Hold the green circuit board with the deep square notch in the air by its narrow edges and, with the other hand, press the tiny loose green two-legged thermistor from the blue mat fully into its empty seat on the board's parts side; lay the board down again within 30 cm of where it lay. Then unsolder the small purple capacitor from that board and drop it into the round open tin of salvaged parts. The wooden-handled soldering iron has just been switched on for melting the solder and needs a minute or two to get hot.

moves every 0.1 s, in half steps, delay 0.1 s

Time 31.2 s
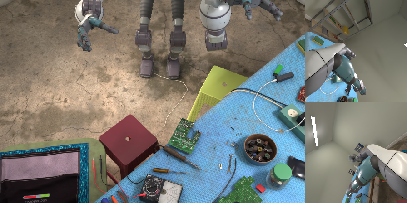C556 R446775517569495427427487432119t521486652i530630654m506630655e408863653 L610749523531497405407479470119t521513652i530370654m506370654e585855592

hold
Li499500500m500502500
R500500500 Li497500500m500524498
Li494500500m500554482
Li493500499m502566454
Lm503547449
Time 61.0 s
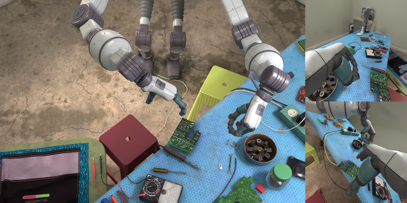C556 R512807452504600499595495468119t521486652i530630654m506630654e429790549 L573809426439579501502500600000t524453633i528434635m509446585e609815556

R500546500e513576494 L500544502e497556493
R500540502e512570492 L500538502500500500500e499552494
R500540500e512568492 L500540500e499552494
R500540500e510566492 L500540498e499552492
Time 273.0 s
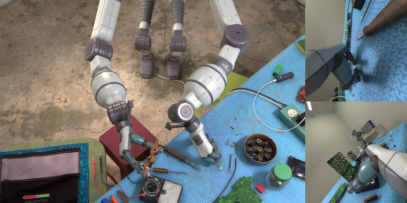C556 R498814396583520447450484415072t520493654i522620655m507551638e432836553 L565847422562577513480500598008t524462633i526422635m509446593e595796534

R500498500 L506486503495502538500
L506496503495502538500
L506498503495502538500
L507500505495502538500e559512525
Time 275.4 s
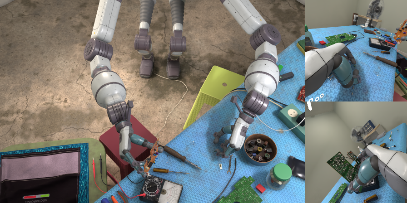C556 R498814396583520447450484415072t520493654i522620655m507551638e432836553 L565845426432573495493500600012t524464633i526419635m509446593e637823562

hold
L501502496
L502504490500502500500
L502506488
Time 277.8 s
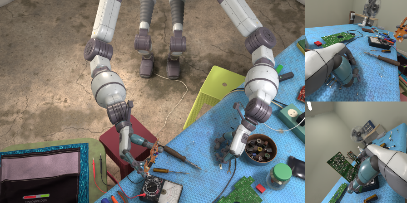C556 R498814396583520447450484415072t520493654i522620655m507551638e432836553 L565848421432573500499500600006t525461633i526422635m508446592e630824557

hold
hold
Lt499499500i500502500
L498502500t500495500i501505500
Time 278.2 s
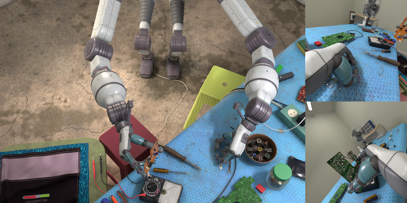C556 R498814396583520447450484415072t520493654i522620655m507551638e432836553 L565848421432573500499500600007t524461633i526422636m508446592e630824557

hold
Li501505500
L500502500t499497500i500505500
Li500505500
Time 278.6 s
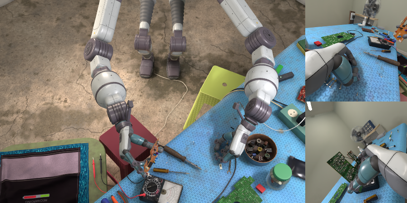C556 R498814396583520447450484415072t520493654i522620655m507551638e432836553 L565848421432573500499500600000t525457633i527428636m508446592e630824557

Lt499497500i500505500
Lt499496500i500505500
hold
Lt499501500i500501499
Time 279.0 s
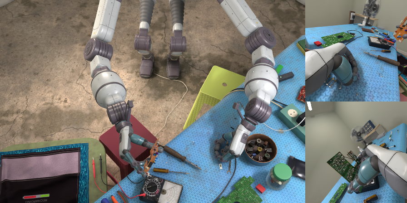C556 R498814396583520447450484415072t520493654i522620655m507551638e432836553 L565848421432573500499500600000t525454633i527433636m508446592e630824557

Lt500499499i501502498m500500499
Li501503498m500500496
Lt500498499
Lm500500496
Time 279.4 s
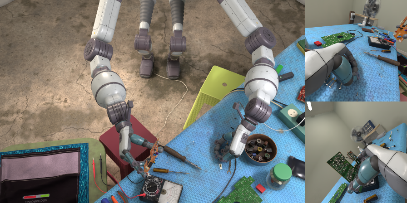C556 R498814396583520447450484415072t520493654i522620655m507551638e432836553 L565848421432573500499500600000t525454633i528434635m508446590e630824557

Lm500500496
Lm500500496
Lm500500497
Lm500499498
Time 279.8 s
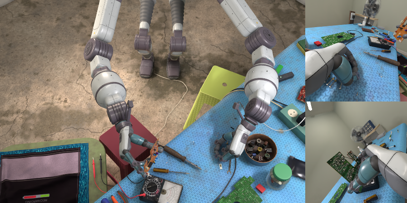C556 R498814396583520447450484415072t520493654i522620655m507551638e432836553 L565848421432573500499500600000t525454633i528435635m509446585e630824557

hold
hold
L500500500500500502500
L500500500499500504500
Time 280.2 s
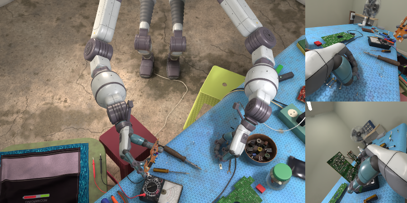C556 R498814396583520447450484415072t520493654i522620655m507551638e432836553 L565848421431573500499500600000t525454633i528435635m508445584e630824558

L500498500499500506500
L498496500i500501500
L496496499499500504500m500501501
L496496499499500506500
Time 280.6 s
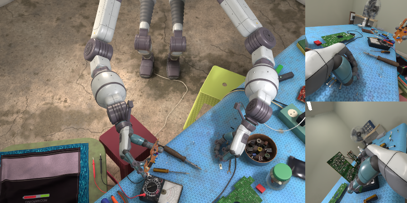C556 R498814396583520447450484415072t520493654i522620655m507551638e432836553 L565847421430571499499500600000t525454633i528434636m508445584e630825558

R504500503500498500500 L498498500499500506500i500502499
R509500508500496498500 L498500500501500504500
R512500512498492498500 L496500499501500504500
R516502515499490496500 L496500499499500504500
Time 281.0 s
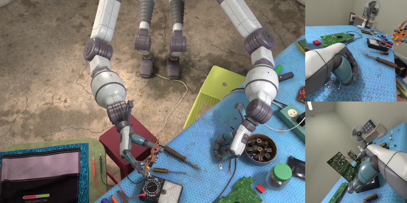C556 R499814397584519449451485414072t520493654i522620655m507551638e431836553 L564847421427568500499500600000t525454633i528434636m509446584e629826558

R521502520499486496500 L496500501499500504500
R530502526499482496500
R532502528499480494500e464472498 L498496500
R531504530499480494500e484490501 L500492500
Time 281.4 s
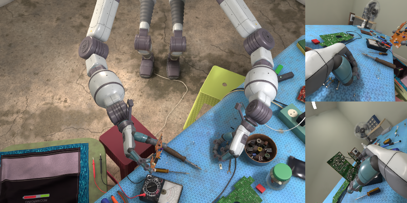C556 R505815402590516458460485409072t520493654i522620655m507551638e424831553 L563847421425567499499500600000t525454633i528434636m509446584e629827558

R533504532499478494500 L500488500
R537504533497476491500 L502484500
R539504533497476491500 L500476500
R539506533497476491500 L500468500
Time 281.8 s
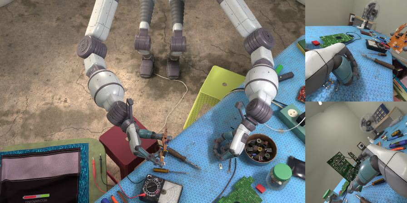C556 R512815409596510473475486404072t520493654i522620655m507551638e428836555 L563844421426567499499500600000t525454633i528434636m509446584e630825558

R537502533497478491500e528524503 L497454504500498498500
R539504533497478491500e526516503 L492442511501496496500
R537502533497478493500e530514501 L484434520501494494500
R539504533499476494500 L479432527500492490500
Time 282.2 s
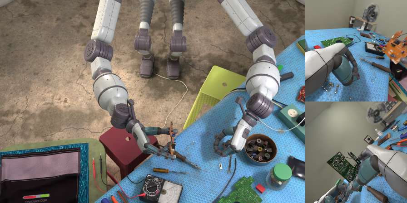C556 R521816417599504489490485402072t520493654i522620655m507551638e435841555 L562834422427568498497500600000t525454633i528434636m509446584e633820558

R535506529499478494500 L476432532500490488500
R530502524499482494500 L473434536502490488500e526462505
R523502520499488496500 L476442532502490490500e520464502
R518502515499490496500 L479450527500492490500t501498499e512470500
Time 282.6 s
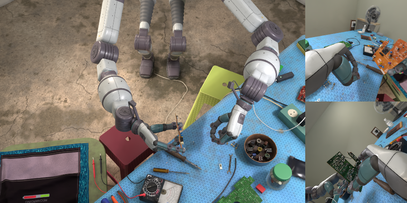C556 R528816424600500504504484401072t520493654i522620655m507551638e440843555 L557820429433574493490500599000t525454633i528434636m509446584e639813559

R512502510498492498500 L482460521501494492500t501497499e506478499
R511502508500494498500 L487470516501496494500m500499499e505482497
R507502505500496498500 L490478512501496496500t500498499
L492482509
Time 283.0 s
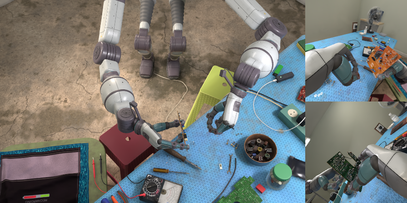C556 R530817427600498509508484402072t520493654i522620655m507551638e442843555 L554812433437577490485500599000t525453633i528434636m509445584e640809559

L495488505m500500501
hold
hold
hold
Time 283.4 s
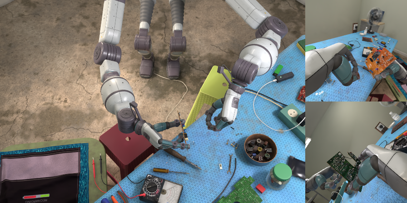C556 R530817427600498509509484402072t520493654i522620655m507551638e443843555 L553810434438577490485500599000t525453633i528434636m509445584e640808559

L475510491497498495500
L450518485496498491500
L436522481494498489500
R500500500 L444520482494496491500
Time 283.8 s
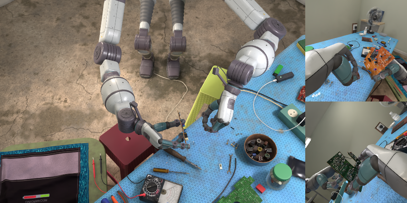C556 R531817426600498509509484402072t520493654i522620655m507551638e443843555 L545813432442580487484504599000t525453633i528434636m509445585e634809555

R500498500 L453518488
L463514491496498497500
L473510493e485498491
L478508496
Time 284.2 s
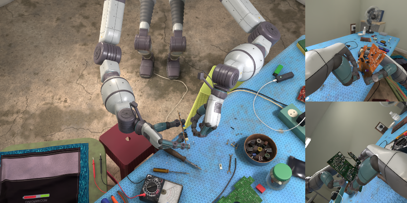C556 R530817426600498509509484402072t520493654i522620655m507551638e443843555 L537817429444581485482506598000t525453633i528434636m509445585e629811552

L486504498
L488506498
R500502500 L492502499
L492502499
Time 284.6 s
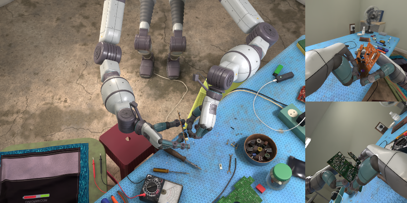C556 R530817426600498509509484402072t520493654i522620655m507551638e443843555 L534817429444581484482507598000t525453633i528434636m509445585e627811551

hold
hold
hold
L500502500
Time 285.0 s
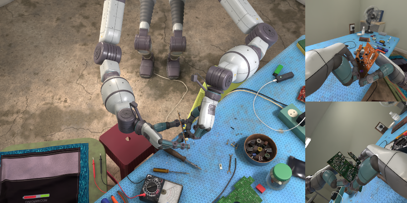C556 R530817427600498509509484402072t520493654i522620655m507551638e443843555 L533817429444581484482507598000t525453633i528434636m509445585e627811550

L498504500
L496504499
L496504499
L498504500
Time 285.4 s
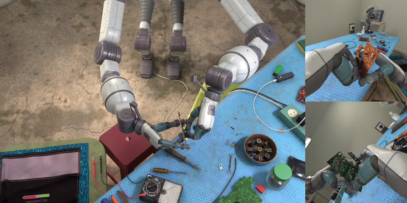C556 R530817426600498509509484402072t520493654i522620655m507551638e443843555 L533818428444581484482507598000t525453633i528434636m509445585e627811550

L498502500
L498502500
hold
L498500500
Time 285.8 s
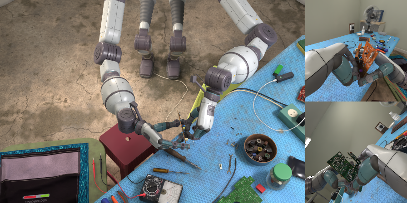C556 R530817427600498509509484402072t520493654i522620655m507551638e443843555 L533819428444581484482507598000t525453633i528434636m509445585e626811550

hold
hold
hold
L500502500
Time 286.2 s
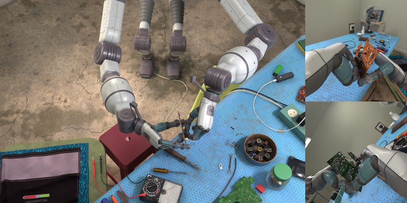C556 R530817427600498509509484402072t520493654i522620655m507551638e443843555 L532819428444581484482507598000t525453633i528434636m509445585e626811550

hold
L500502500
hold
hold
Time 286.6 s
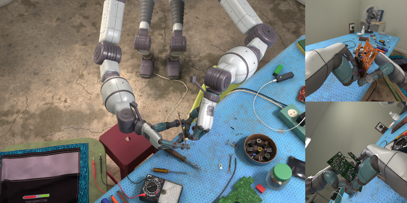C556 R530817426600498509509484402072t520493654i522620655m507551638e443843555 L532819428444581484482507598000t525453633i528434636m509445585e626812550

hold
hold
hold
hold
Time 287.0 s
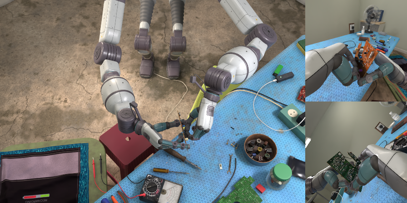C556 R530817427600498509509484402072t520493654i522620655m507551638e443843555 L532819428444581484482507598000t525453633i528434636m509445585e626812550

hold
hold
L498500500
hold
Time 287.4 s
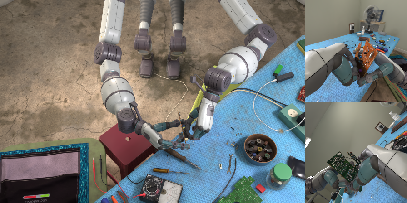C556 R530817427600498509509484402072t520493654i522620655m507551638e443843555 L532819428444581484482507598000t525453633i528434636m509445585e626812550

L498500500
L498500500
hold
hold
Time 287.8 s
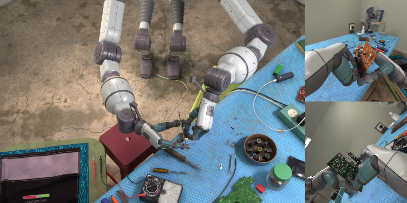C556 R530817426600498509509484402071t519494654i522620655m507551638e443843555 L532819428444581484482507598000t524454633i528435636m509445585e626812550

hold
hold
hold
L500500500498500502500
